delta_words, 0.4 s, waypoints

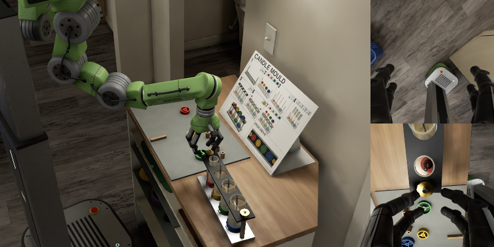R 68 1070 1246, -1 100 1, -94 0 -35, 34, tips 16 -27 147, 18 23 146, -18 23 146, -18 -23 146. L -456 953 2041, 0 100 -1, 95 0 -33, 126, tips 18 74 147, 18 -74 147, -18 -74 147, -18 74 147. Base. Camera 1200, 0 61 79, 100 0 0

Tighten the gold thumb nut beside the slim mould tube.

R right 28 near 10 cw 1 close 6t503507498i500499500m500499500r500500499 L up 2 near 4 tipaway 0 B500499499
